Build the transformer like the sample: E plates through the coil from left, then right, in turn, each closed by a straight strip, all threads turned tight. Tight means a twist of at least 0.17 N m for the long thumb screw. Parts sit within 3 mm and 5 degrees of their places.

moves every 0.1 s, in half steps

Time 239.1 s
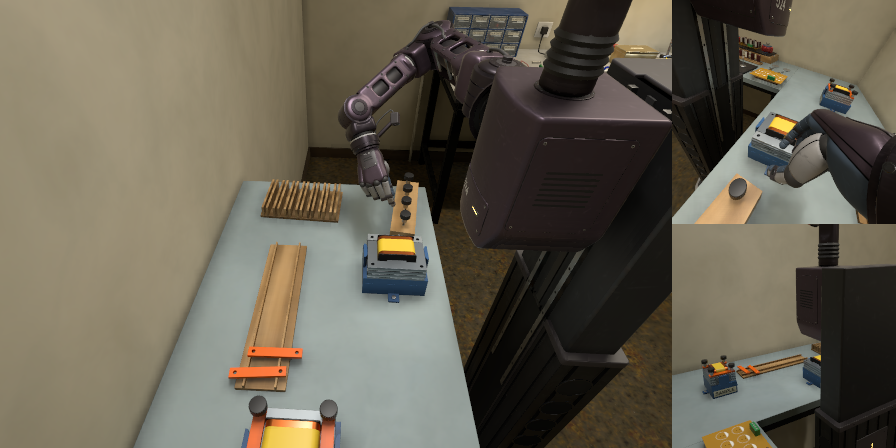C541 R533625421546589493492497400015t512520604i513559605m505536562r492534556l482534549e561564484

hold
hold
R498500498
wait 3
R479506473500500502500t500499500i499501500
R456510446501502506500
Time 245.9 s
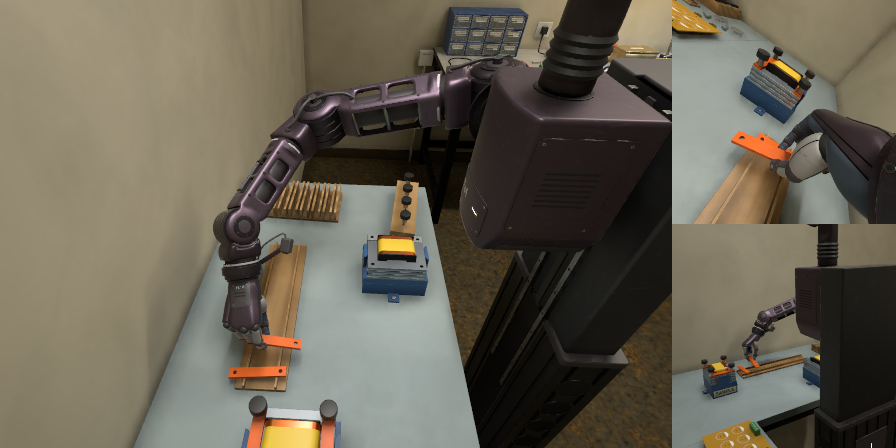C541 R470643345519598496496496400004t512528604i513553605m506537554r492533549l482534543e495577421

R502402498e491432515
R502412498
R502426498r499501499
R503456496500500500500
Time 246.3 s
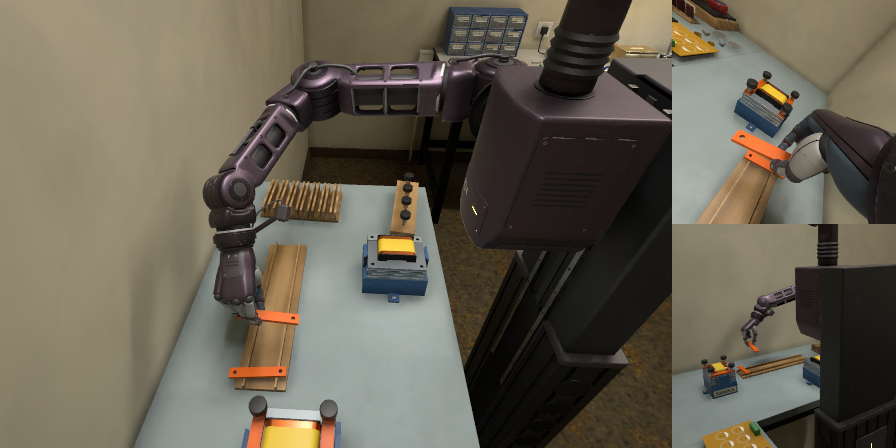C541 R470626345519598496496496400005t512528604i513553605m506537553r492534548l482535543e494566424

hold
R502498498
hold
hold
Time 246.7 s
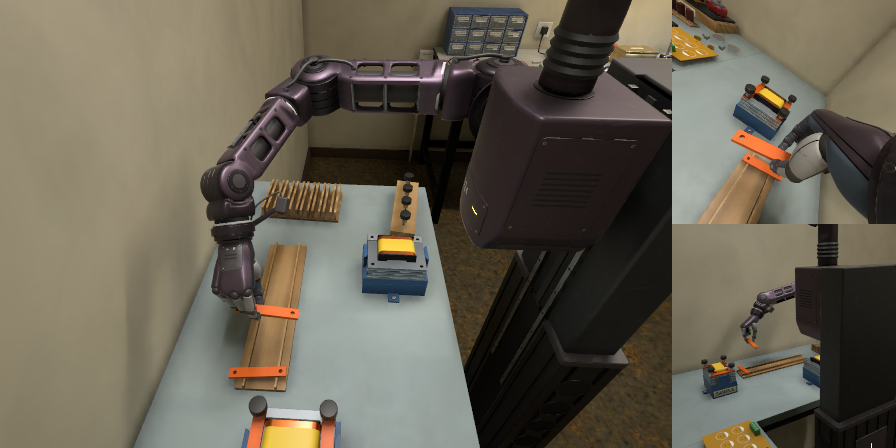C541 R470624345519598496496496400005t512528604i513553605m506537553r491535547l482535543e494564425

hold
R518500510500484498500
R537502521501466494500
R556502536502448492500
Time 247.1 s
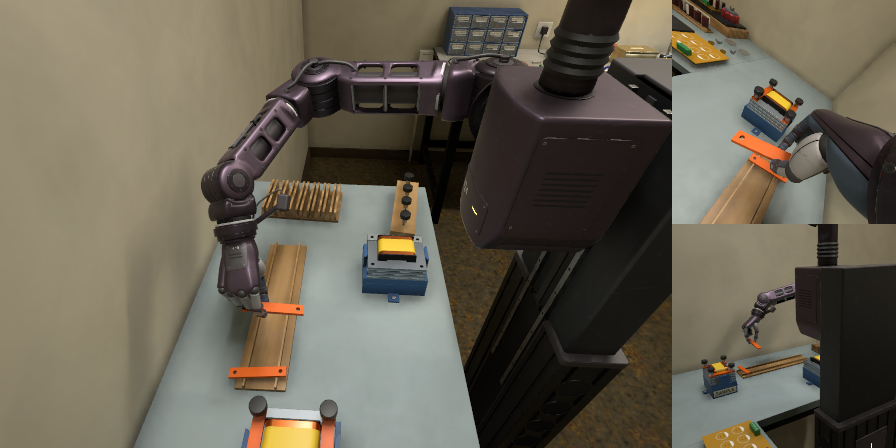C541 R473624347520598498506497400005t512528604i513553605m506537553r491535547l482535543e494566426

R567502544502438490500e501516504
R574502547504430489500e502508502
R577502546506428489500e498502491
R577502546508428489500e495482485
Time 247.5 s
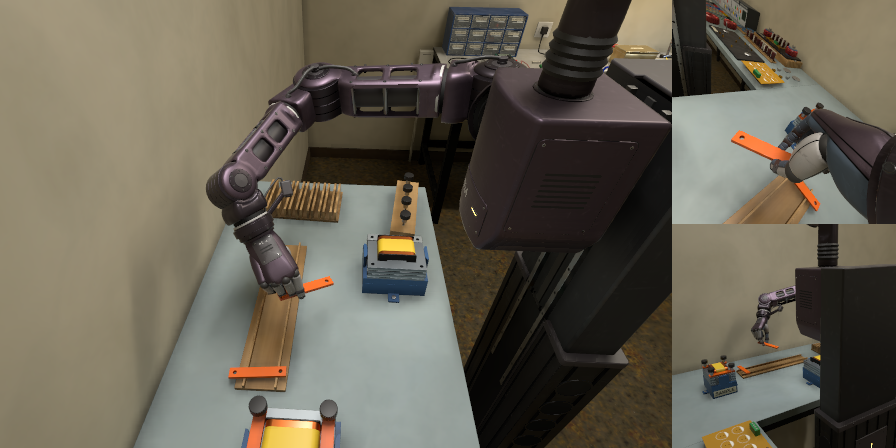C541 R485625355525596508543497410005t512528604i513553605m506537553r491535547l482535543e494568426

R577502546510428490500e492460476
R577504546510428490500e490448467
R577504546512430492500e492458466
R579504546511430494500
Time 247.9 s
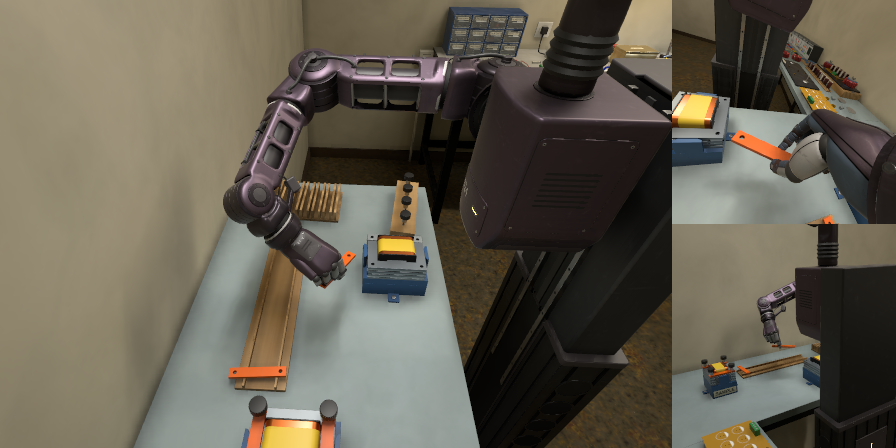C541 R502626367522594528583497445005t512528604i513553605m506537553r491535547l482535543e493561421

R578504548513430494500
R573510545511436496500t503514496r500501499e496456450
R564518539511446498500e496454446
R547534530508464500500e498482461
